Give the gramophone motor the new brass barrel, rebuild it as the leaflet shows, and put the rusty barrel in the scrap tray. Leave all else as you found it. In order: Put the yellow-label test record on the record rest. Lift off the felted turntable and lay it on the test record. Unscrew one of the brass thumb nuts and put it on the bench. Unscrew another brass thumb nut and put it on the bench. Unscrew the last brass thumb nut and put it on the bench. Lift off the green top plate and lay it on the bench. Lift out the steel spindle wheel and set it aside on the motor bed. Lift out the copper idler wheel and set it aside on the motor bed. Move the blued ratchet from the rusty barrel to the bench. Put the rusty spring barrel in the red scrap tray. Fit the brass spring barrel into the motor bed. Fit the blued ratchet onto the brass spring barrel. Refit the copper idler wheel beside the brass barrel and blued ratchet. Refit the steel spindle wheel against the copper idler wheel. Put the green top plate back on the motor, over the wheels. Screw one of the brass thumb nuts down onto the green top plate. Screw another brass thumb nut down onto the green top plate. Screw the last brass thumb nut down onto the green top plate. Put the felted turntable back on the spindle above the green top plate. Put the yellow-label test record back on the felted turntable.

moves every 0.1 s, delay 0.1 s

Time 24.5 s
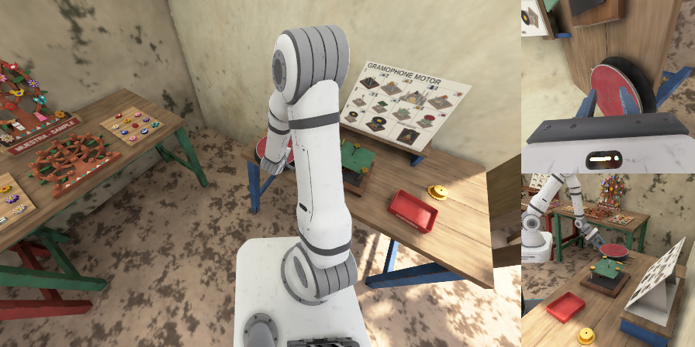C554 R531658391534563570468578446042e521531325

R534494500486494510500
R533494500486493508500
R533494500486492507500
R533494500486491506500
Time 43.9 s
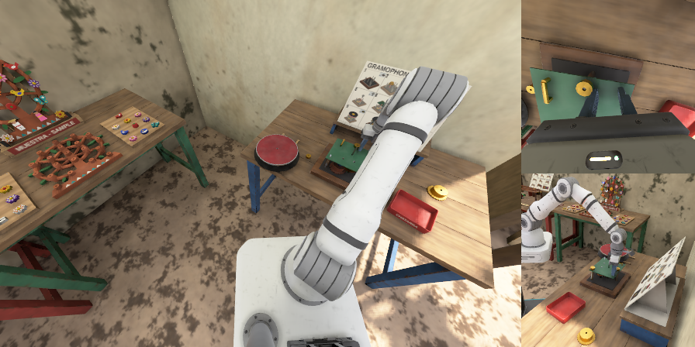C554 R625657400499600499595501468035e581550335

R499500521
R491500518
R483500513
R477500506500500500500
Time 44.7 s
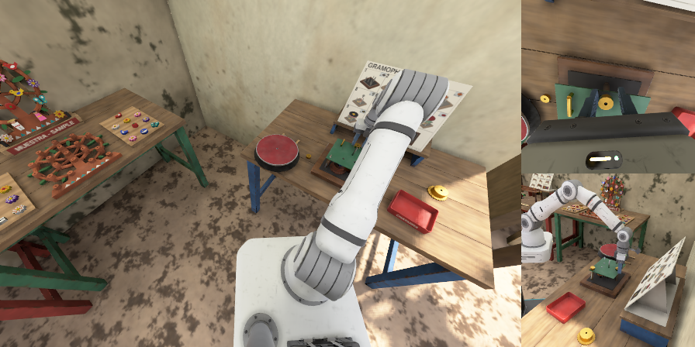C554 R619657407500600500594500467036e578552338

R500500481
R509500483
R517499487
R523499494
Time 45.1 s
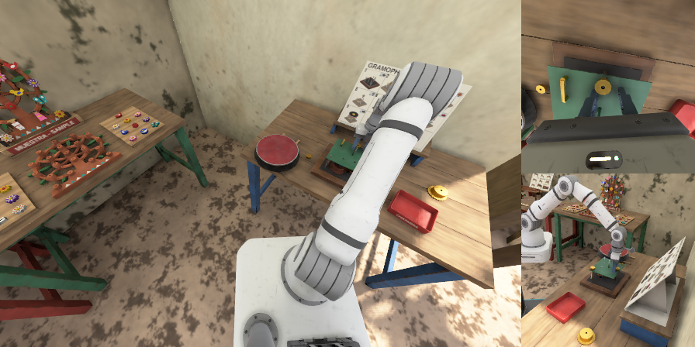C554 R618657401500600500594500467037e578547334

R521500505
R514500513
R510500520
R505500523
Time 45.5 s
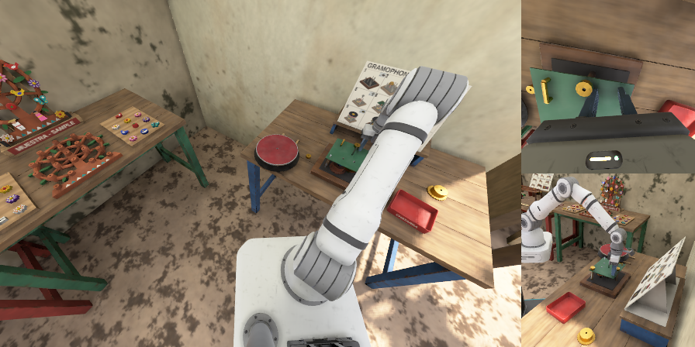C554 R625657400500600499595500468035e581550335

R499501521
R491501518
R483501514
R477501506
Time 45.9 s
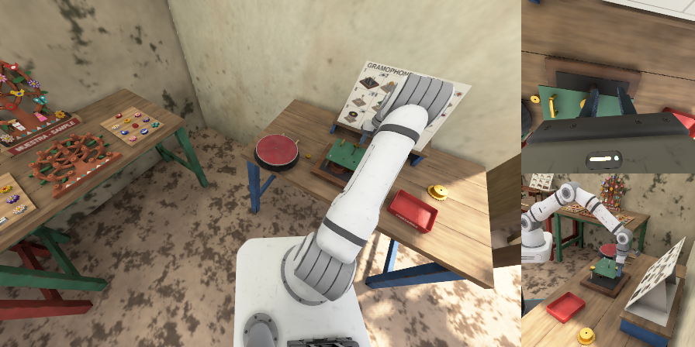C554 R627657407500600500594500467034e581555338

R479501496
R483501486
R489501479
R495500478
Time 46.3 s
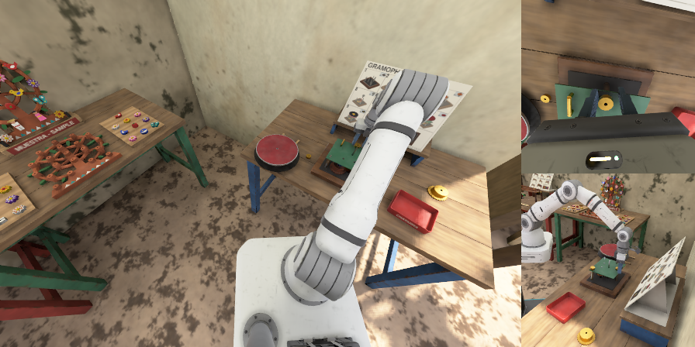C554 R619657407500600500594500467036e578552337

R501500480
R509500483
R517500487
R523500495
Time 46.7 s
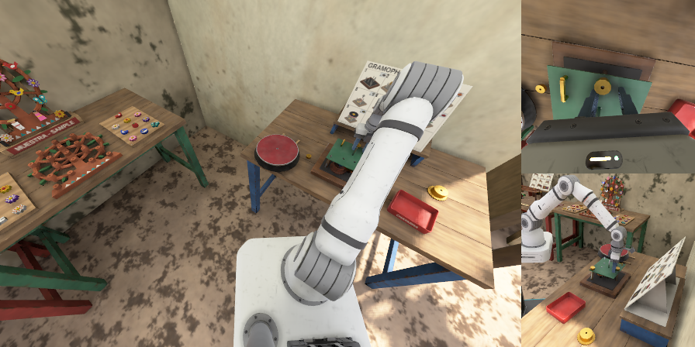C554 R618657400500600500595500467037e578547334

R520500505
R514500514
R510500520
R505500523
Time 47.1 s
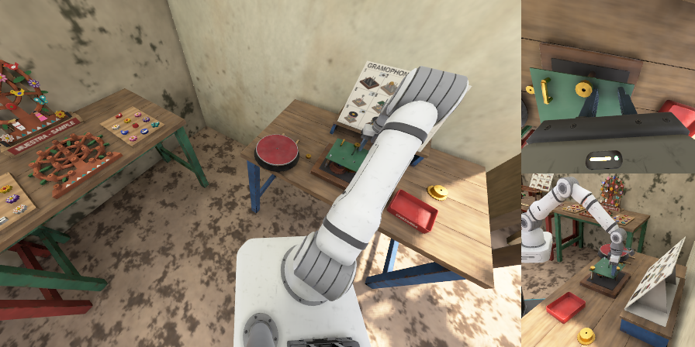C554 R625657399500600499595500468035e581550335

R499500520
R491500518
R483501513
R478501505
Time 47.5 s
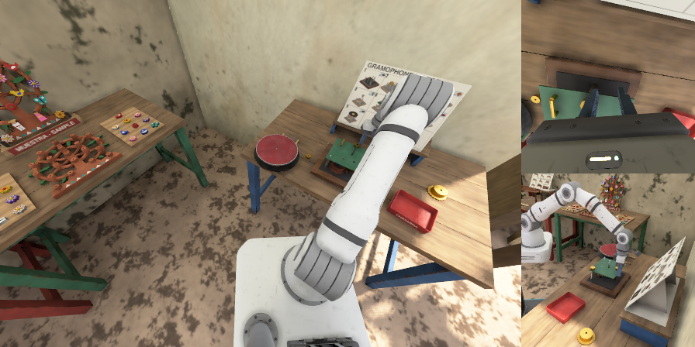C554 R626657408500600500594500467035e581555338

R479500496
R481499487
R487498486500500500464
R494498493500500500500
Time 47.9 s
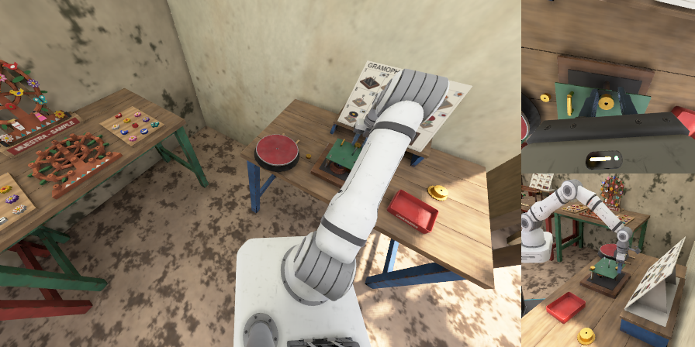C554 R619657407500600500594500467035e577551338

hold
hold
hold
hold
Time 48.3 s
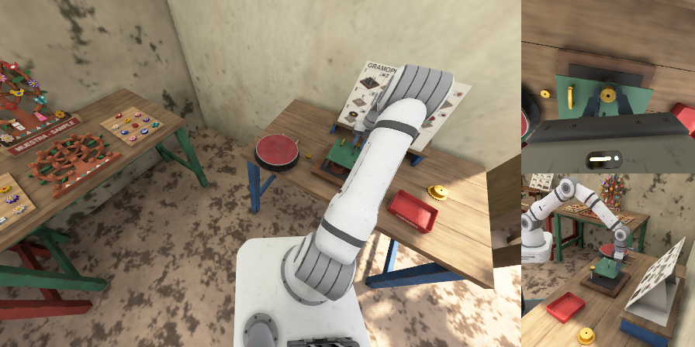C554 R617656406500600500594500467027e576550337

hold
R500498500
R500497500
R500496500
R500497500
hold
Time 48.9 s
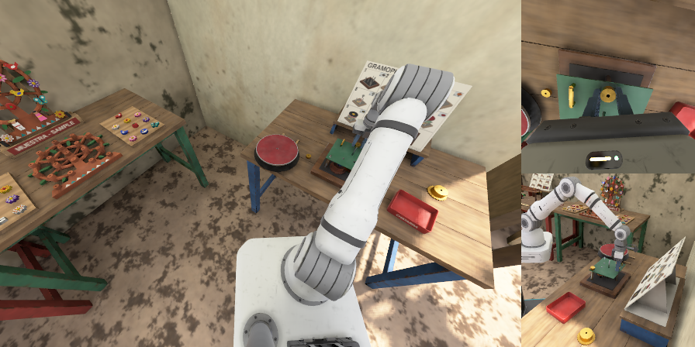C554 R617656406500600500594500467027e576549336

hold
R499488501
R498479504500501500500
R492483515500506500500
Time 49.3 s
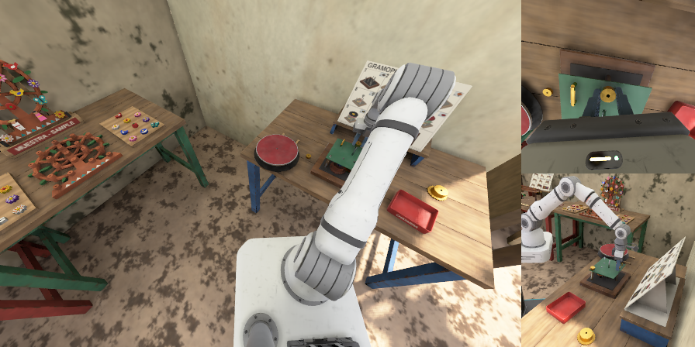C554 R617652406500600500594500467027e576549336

R486498527500512500500
R480512539500517500500
R478519544500519500500
R476522545500520500500
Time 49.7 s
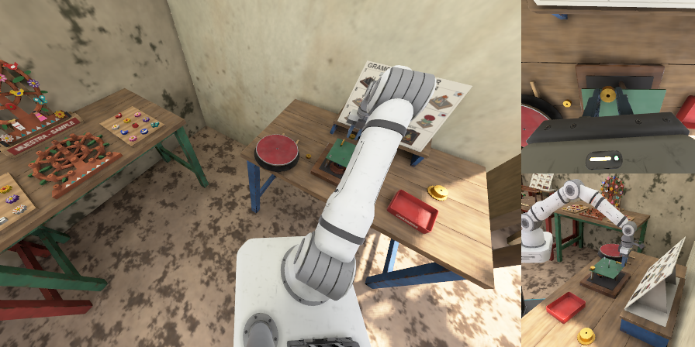C554 R610653418500600500586500450027e573553341

R476522546500520500500
R477522546501520500500
R478524543501519500500
R483531534501515500500
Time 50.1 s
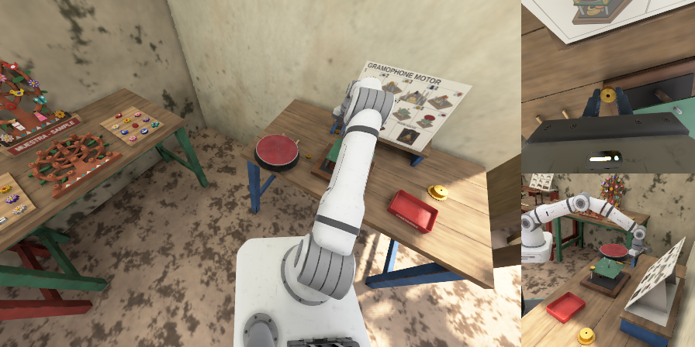C554 R601662437500600499569500427027e570570354

R488538524501510500500
R494543512501505500500
R498543504
R500531500
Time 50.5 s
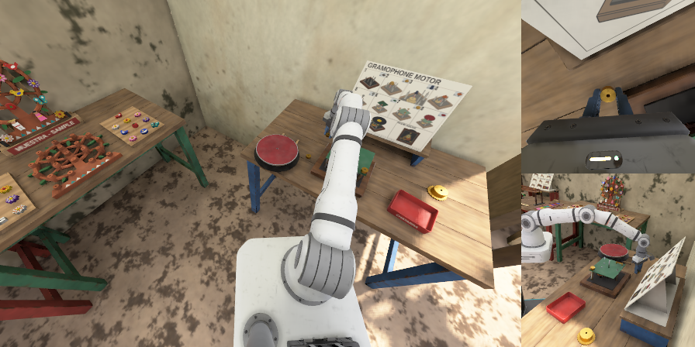C554 R596678445500600500559500419026e568588361

R501517499500500500500
R500506499
R500502499
hold
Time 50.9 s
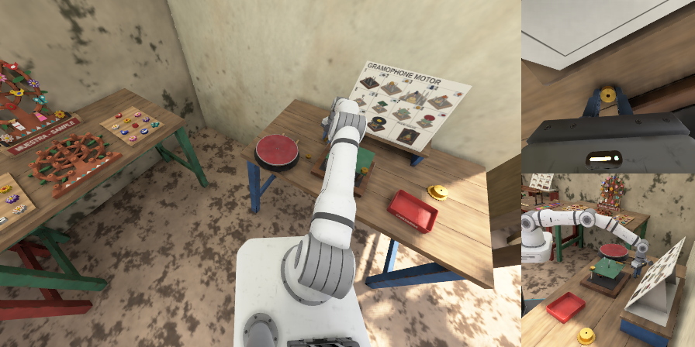C554 R596685445500600500559500419026e568594363

hold
R500500500500500500511
hold
hold
hold
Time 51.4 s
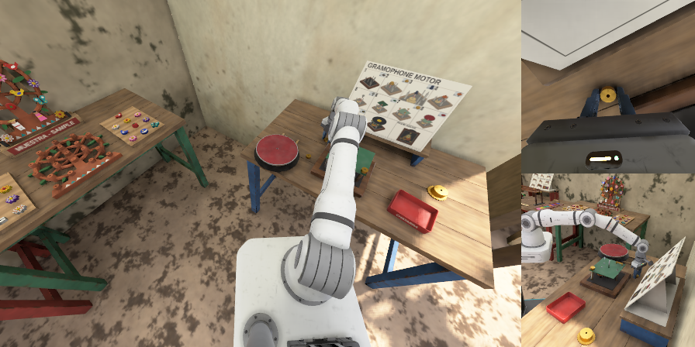C554 R596685445500600500559500419032e568594363

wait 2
R500495500
R500487500
R500475500
R500465499
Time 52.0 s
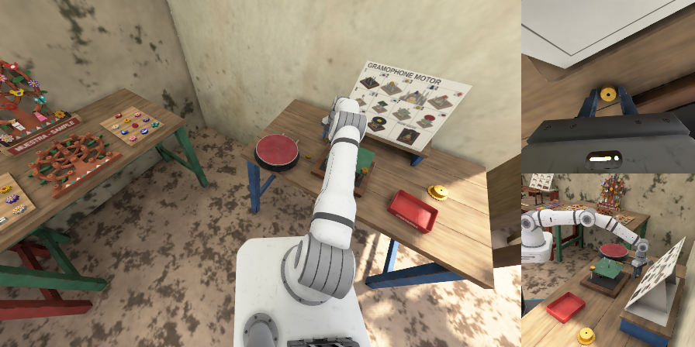C554 R596683445500600500559500419037e568592362

R500457499
R500455499
R501458495500501500500
R503464487500503500500
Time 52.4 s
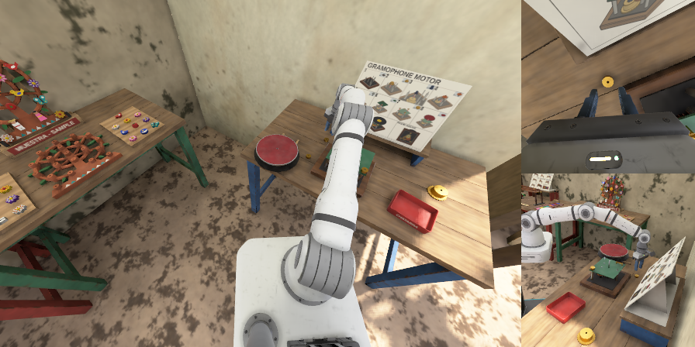C554 R596667445500600500559500419037e567583360

R506470474500506500505
R508477462500509500500
R510482454500511500500
R511484450499511500500
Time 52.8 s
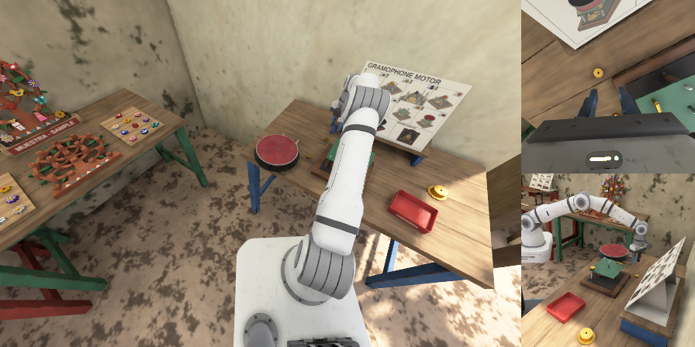C554 R598655438500600501554500416038e568566352

R511485450499511500500
R511485449499512500500
R511485449500512500500
R511485449500512500500
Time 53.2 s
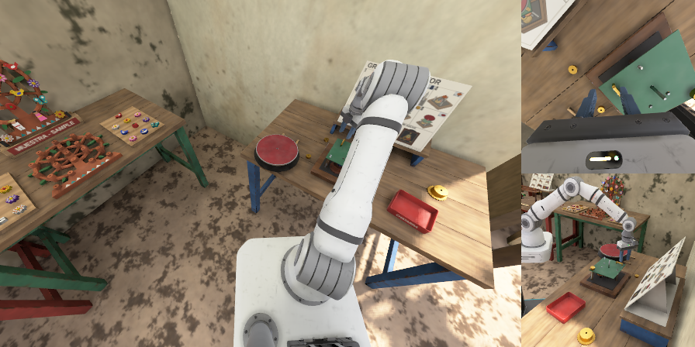C554 R603648415500600500537500407042e568548339

R511486450499512500500
R511486450499512500500
R511485450499512500500
R511485449500512501500
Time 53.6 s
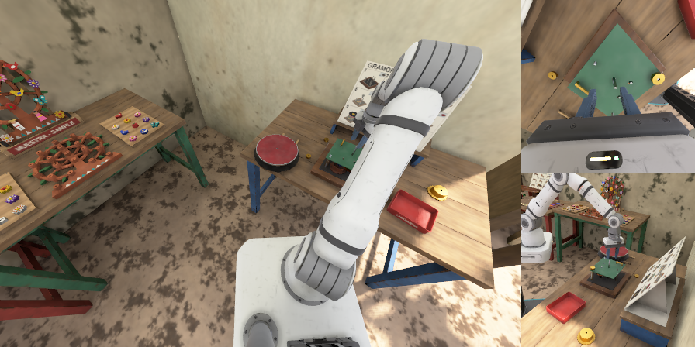C554 R608642394501600500521500402042e568535325

R511488452500511500500
R510494456499510500500
R508507466499508500500
R505525479499505500500
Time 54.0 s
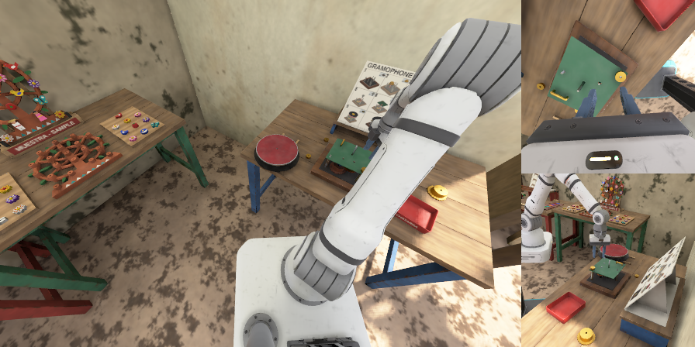C554 R612637375500600501505501400042e567527311

R502534490
R501532497
R500521500500500500500
R500509500
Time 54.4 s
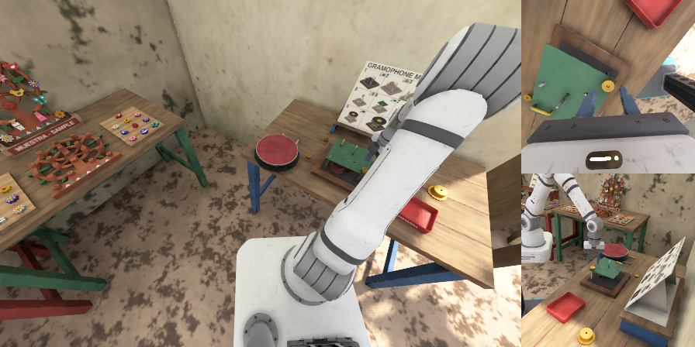C554 R614647368500600500500500400042e570529313

hold
hold
hold
R500509500
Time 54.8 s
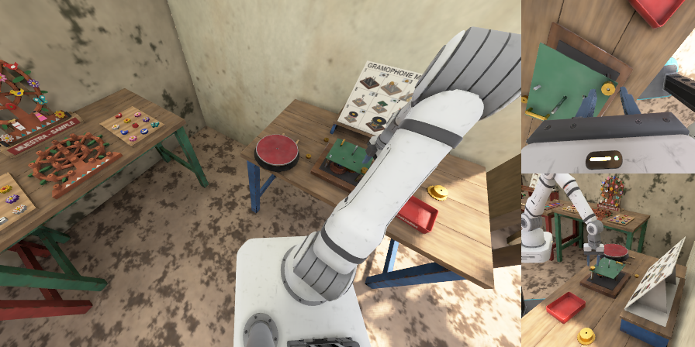C554 R614651369500600500500500400042e571530314

R500517500
R500517500
R500510500
R499504500
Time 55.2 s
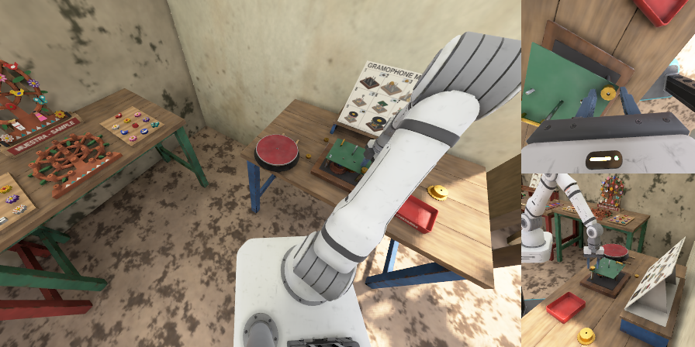C554 R614656368500600500500500400042e573532316

hold
R500500500
R500500500500500500460
R500500499500500500460
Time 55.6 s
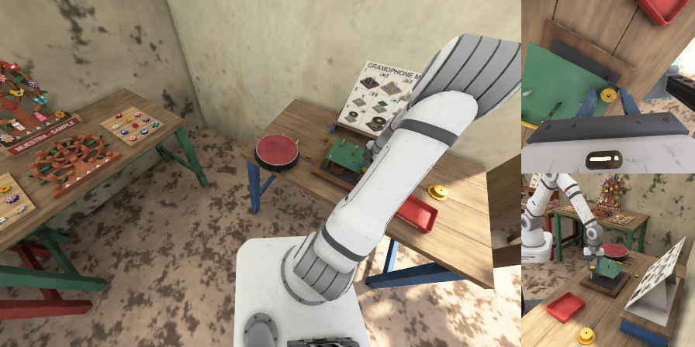C554 R614657369500600500500500400042e573532317

R500500500500500500460
hold
hold
hold
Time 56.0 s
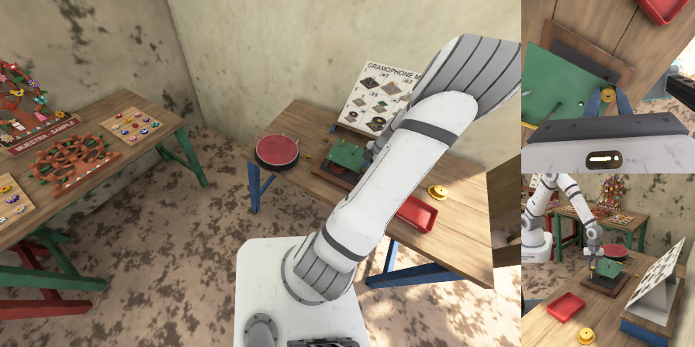C554 R614657369500600500500500400026e573532317

R500499500500497500500
R500499500500477500500
R500499500500456500500
R500499500500445500500
R500499500500443500500
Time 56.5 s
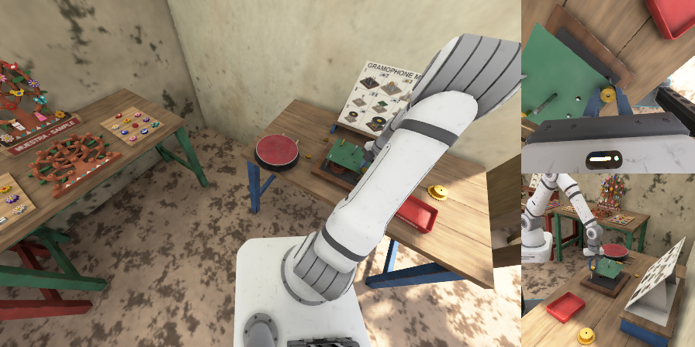C554 R614657368500600500531500405026e573532317

R500499501501442501500
R500500501500446501500
R500500501500465501500
R500500501500486500500
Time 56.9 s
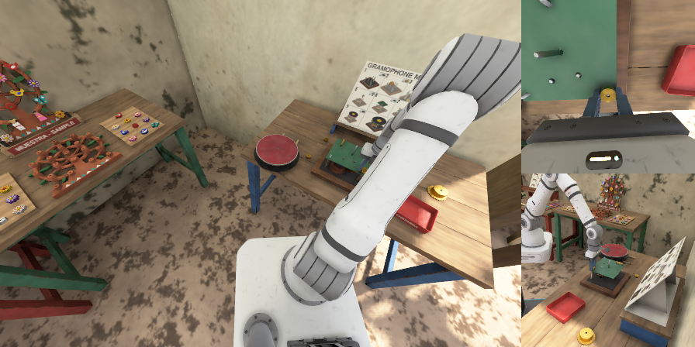C554 R614657369500600500590500456026e573532317

hold
hold
R500500501501501500510
R500500501501501500509
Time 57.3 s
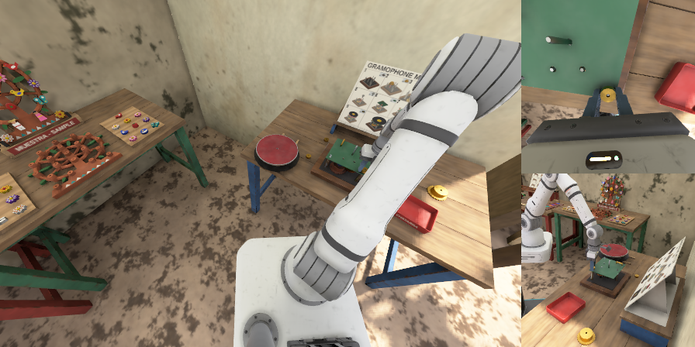C554 R614657369500600500595500468026e573532317

hold
hold
R500500498
R501500490
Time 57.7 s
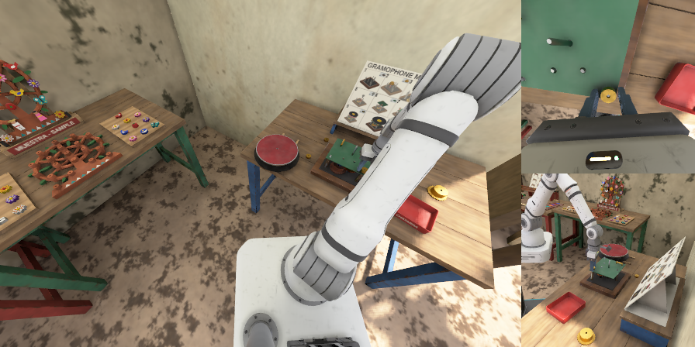C554 R614657369500600500595500467035e573532317

R502500483
R507499482
R513499486
R521499492500500500500
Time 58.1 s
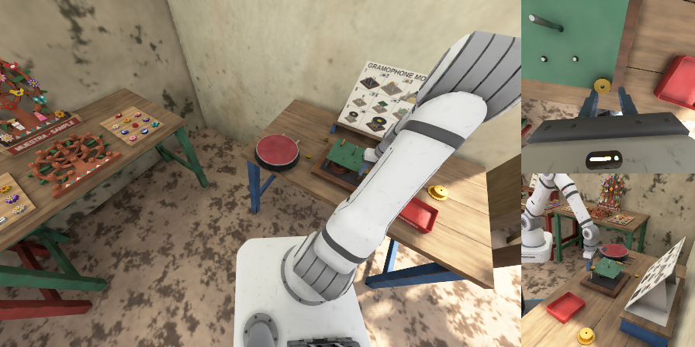C554 R615657363500600500595500467036e574531314

R522499500
R518499510
R513500518
R508500523
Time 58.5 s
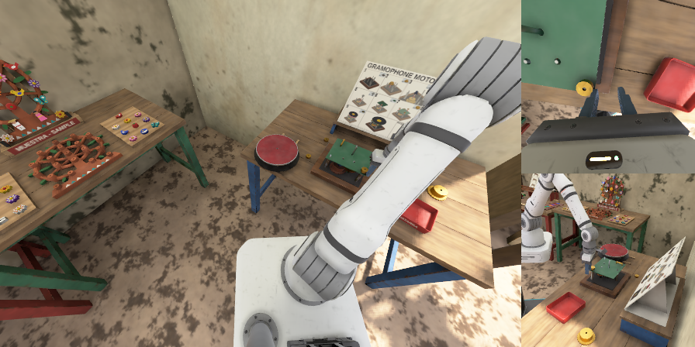C554 R622657363499600500595501468035e577532314

R503500522
R495500519
R487500516
R480500509
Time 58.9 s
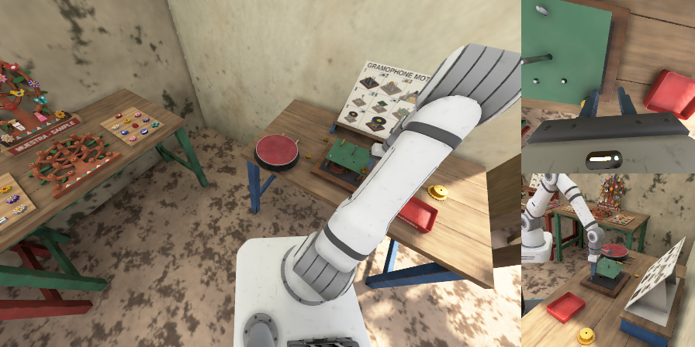C554 R623657371500600500595500468035e578535318

R478500501
R482501490
R486501482
R492501477
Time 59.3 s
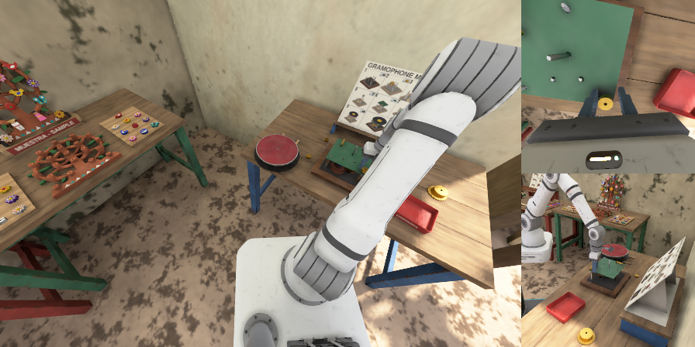C554 R616657370500600501594500467036e575534318

R497500479
R505500481
R513500485
R521500492
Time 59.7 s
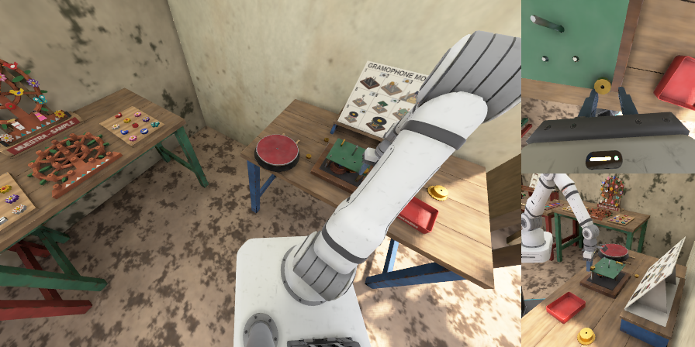C554 R615657363499600500595501468036e574531314

R522500500
R517500510
R513500518
R508500523
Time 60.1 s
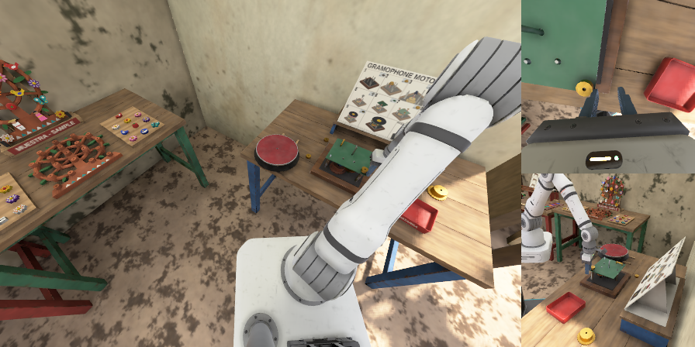C554 R622657363499600500595501468035e577532314

R503500522
R495500519
R486500516
R479501509
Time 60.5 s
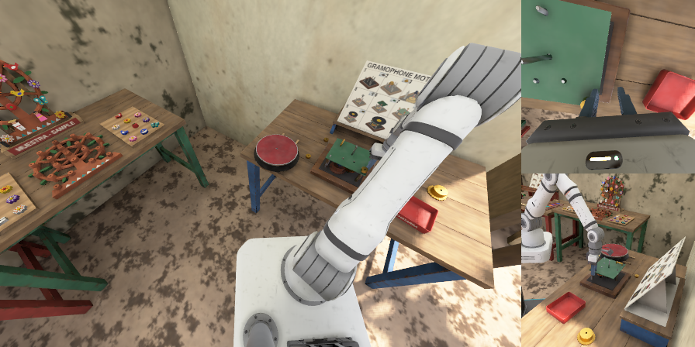C554 R624657370500600500595500468034e578535318

R478501501
R482501490
R486501481
R492501477
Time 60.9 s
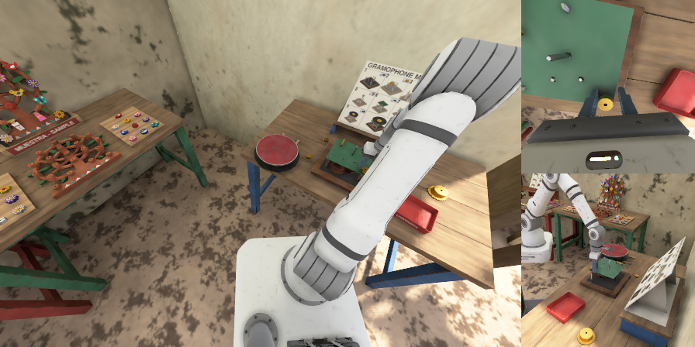C554 R616657370500600501594500467036e575534317

R497500479
R505500482
R513500485
R520500492
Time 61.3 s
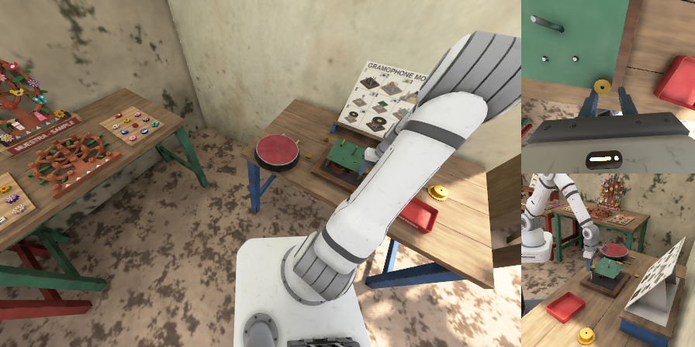C554 R615657363499600500595501468036e574531314

R522500500
R518500510
R514500518
R508500523
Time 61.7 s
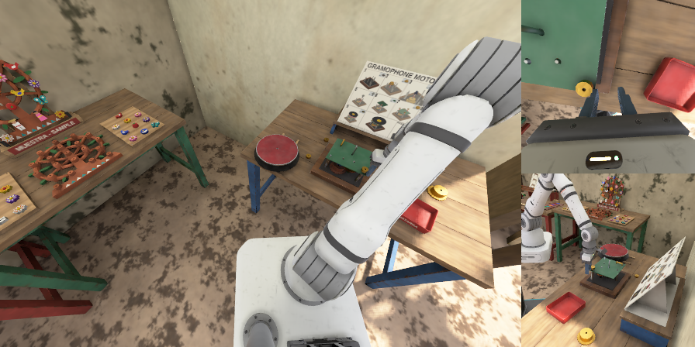C554 R621657362499600500595501468035e577532314

R502501522
R495500518
R487501515
R480501508
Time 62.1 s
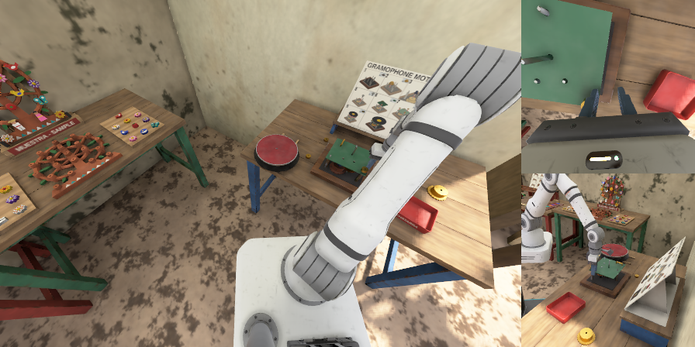C554 R623657370500600500595500468035e578535318

R479500501
R481499491
R483498485499499500464
R491498489
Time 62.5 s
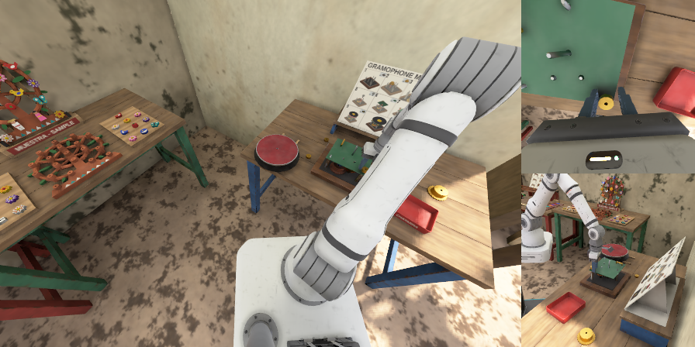C554 R615657370500600500594500467035e575533318

hold
hold
R500500500
R500499500
R500498500
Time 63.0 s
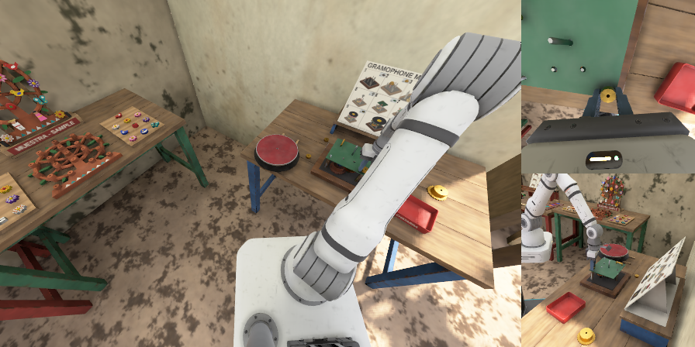C554 R614656369500600500595500468027e573532316

R500497500
R500496500
hold
hold
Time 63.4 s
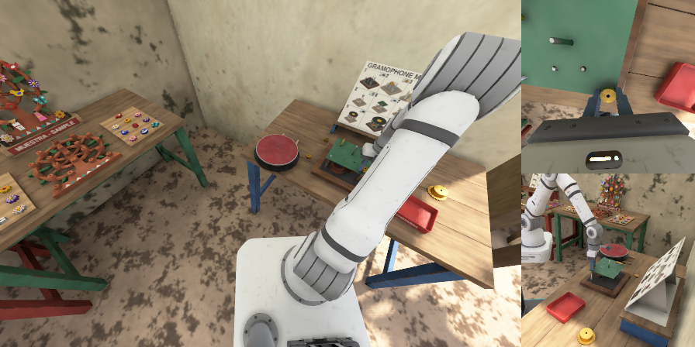C554 R614655369500600500595500468026e573531316

hold
R500489499500501500500
R502481498500503500500
R511486492500509500500
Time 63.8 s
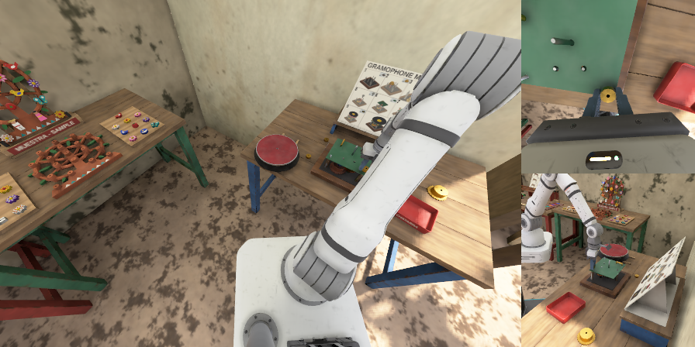C554 R614654368500600500595500468026e572531315

R522500485500517500500
R531515478500523501500
R535524475500527500500
R536530475500528500500
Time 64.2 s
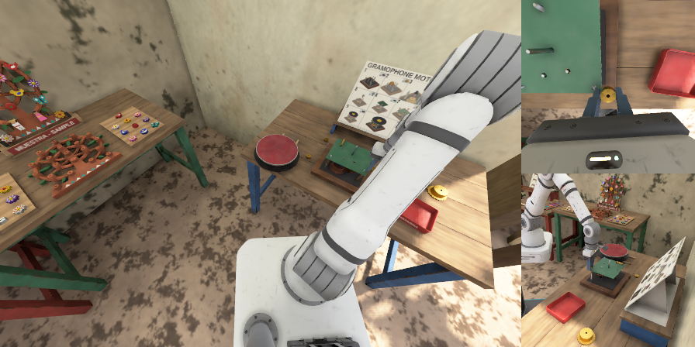C554 R622653363500600500585500448026e576531312

R533533477499525499500
R524539483500518499500
R514544490500511499500
R506545496500505500500
